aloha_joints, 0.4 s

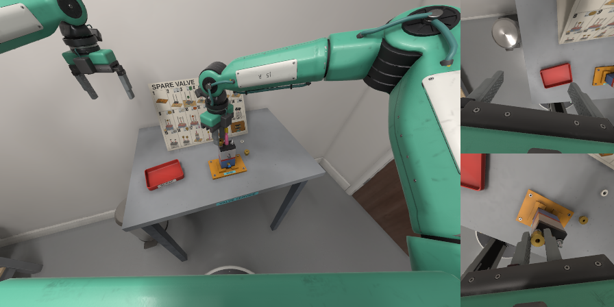R joints 115 11 -111 92 -65 75 21, 560 34 164, 0 0 -100, 79 -61 0, 23. L joints 124 50 -109 83 110 -100 31, 625 378 302, 0 0 -100, 0 -100 0, 110. Torso joints 587. Camera 136 1 529, 69 -1 -72, -1 -100 0
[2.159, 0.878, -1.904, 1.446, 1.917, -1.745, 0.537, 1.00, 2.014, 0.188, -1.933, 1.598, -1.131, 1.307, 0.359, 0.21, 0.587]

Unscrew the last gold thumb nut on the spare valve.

[2.160, 0.878, -1.903, 1.446, 1.917, -1.746, 0.537, 1.00, 1.952, 0.206, -1.850, 1.605, -1.200, 1.374, -0.273, 0.15, 0.587]
